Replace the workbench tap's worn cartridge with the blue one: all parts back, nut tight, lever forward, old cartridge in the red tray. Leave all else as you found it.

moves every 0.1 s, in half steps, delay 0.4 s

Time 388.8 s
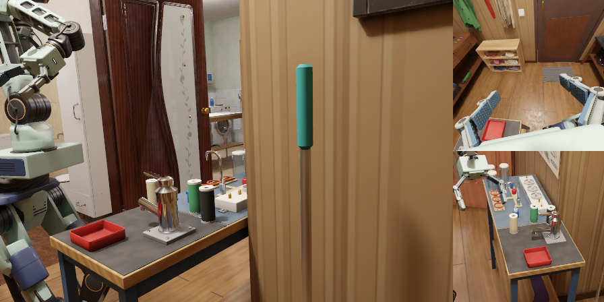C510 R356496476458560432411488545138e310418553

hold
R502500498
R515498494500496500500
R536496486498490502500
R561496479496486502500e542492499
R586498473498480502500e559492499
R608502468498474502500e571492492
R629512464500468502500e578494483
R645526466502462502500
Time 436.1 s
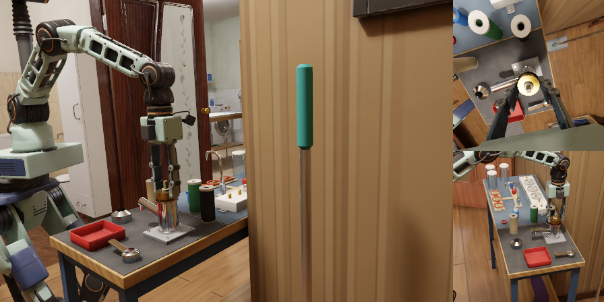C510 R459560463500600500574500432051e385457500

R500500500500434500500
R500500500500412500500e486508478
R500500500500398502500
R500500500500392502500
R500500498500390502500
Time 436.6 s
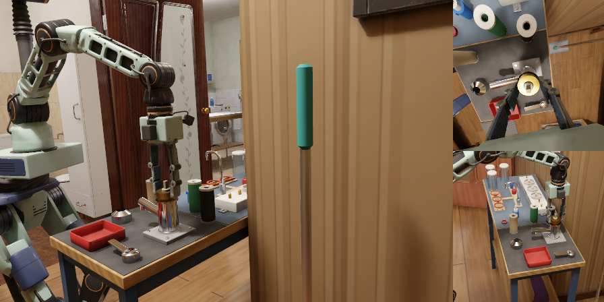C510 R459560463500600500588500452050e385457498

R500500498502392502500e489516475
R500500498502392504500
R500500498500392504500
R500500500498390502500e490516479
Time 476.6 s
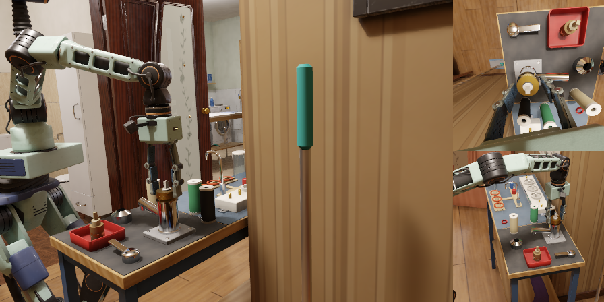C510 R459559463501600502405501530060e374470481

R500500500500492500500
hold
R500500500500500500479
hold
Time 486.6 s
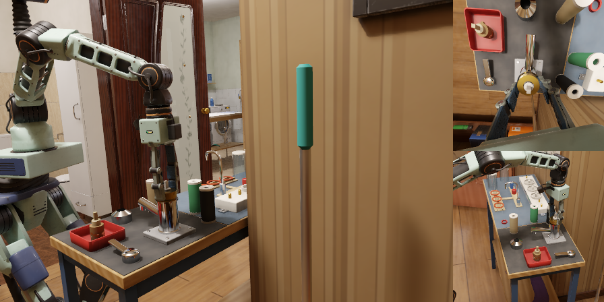C510 R459560463502600501557498582050e379461490

R498500502502608500500
R498500502502608500500
R498500502502610500500e510492517
R498500502502610500500
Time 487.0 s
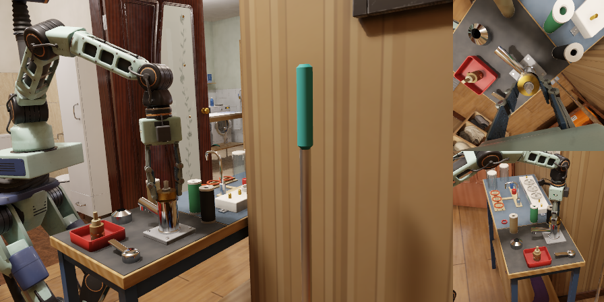C510 R459560463501600501599498512050e382459494

R498500502502608500500
R498500502502608500500
R498500502502608502500
R498500502502606502500e514498520
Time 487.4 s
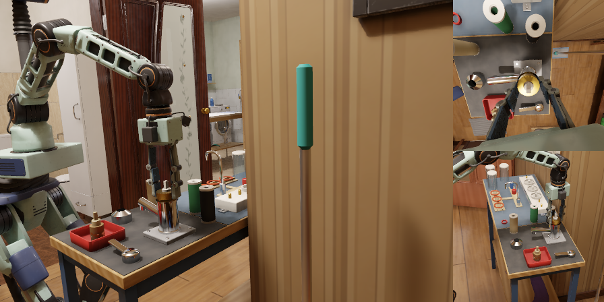C510 R459560463502600501582500443050e384457498

R498500502502596502500
R498500502502580500500
R500500502502546500500
R500500502502514500500
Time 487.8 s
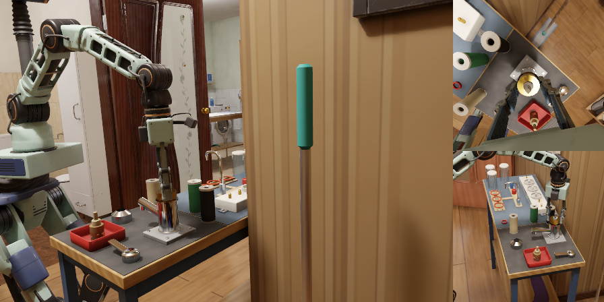C510 R459561463502600501514501401050e387456503

hold
hold
R498500502502500500510
hold
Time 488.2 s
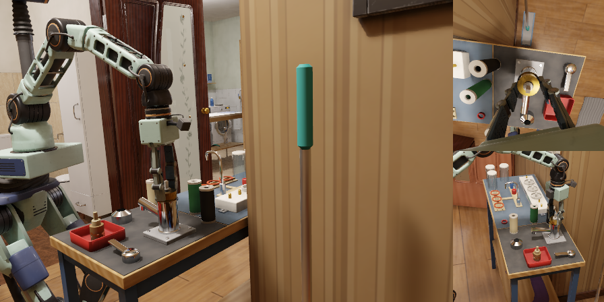C510 R459561463502600501466501406050e389455506

hold
hold
R502500500500482500500
R500500500500450500500
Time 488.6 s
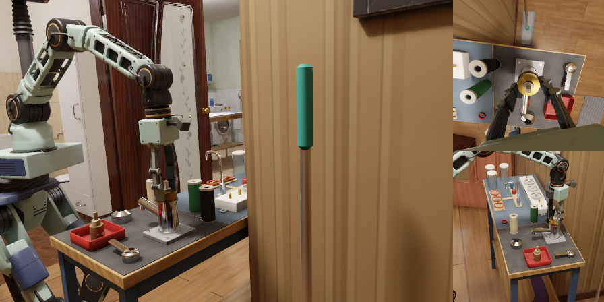C510 R458561464502600501466502406060e389455506

R500500498500422500500
R500500498498404500500e485504476
R500500500498396500500
R500500500498394500500
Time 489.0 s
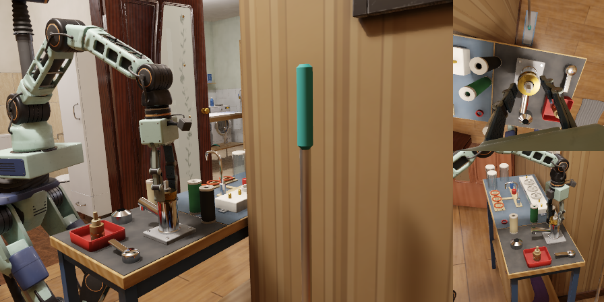C510 R459561464502600502483502401060e388455505

R500500500498390500500
R500500500500390500500
R500500500500390500500e483510472
R500500498498390500500
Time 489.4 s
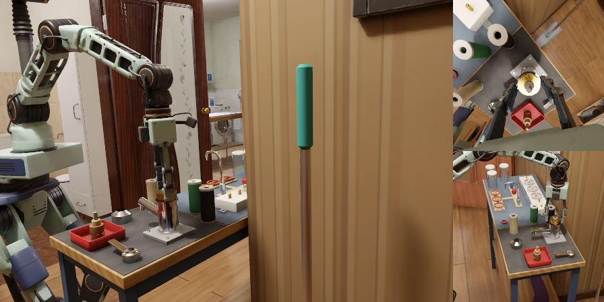C510 R458561463501600501548501412060e386456501

R500500500498392500500
R500500502500392500500
R500500500500390500500e485516476
R500500498498394500500
